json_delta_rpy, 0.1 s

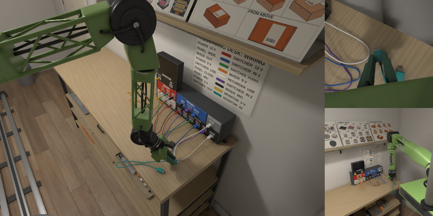R 868 -109 850, 52 -30 -80, -50 -86 0, 20. Base. Camera 579 -613 1676, 31 70 -65, 92 -40 1

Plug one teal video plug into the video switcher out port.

{"arm": {"position": {"x": -2.4, "y": 12.8, "z": 18.2}, "rotation": {"roll": 0.0, "pitch": -0.1, "yaw": 2.1}, "grip": 0.00}}
